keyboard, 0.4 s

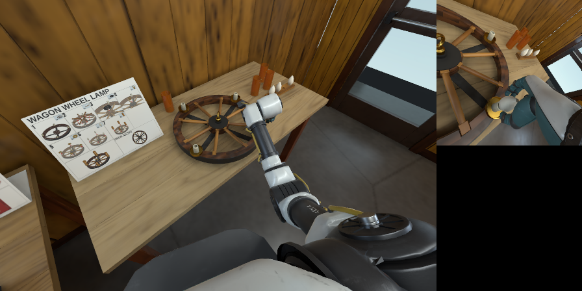R 197 591 581, 2 100 -3, 29 2 96, 37, tips 15 21 124, 24 73 126, 7 73 125, -10 41 61, -22 40 57. Base. Camera 1503, 0 78 62, 100 0 0

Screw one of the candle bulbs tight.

> a1 r1 k1 q45 j1 x1 ring 0 0 2 little 0 0 1
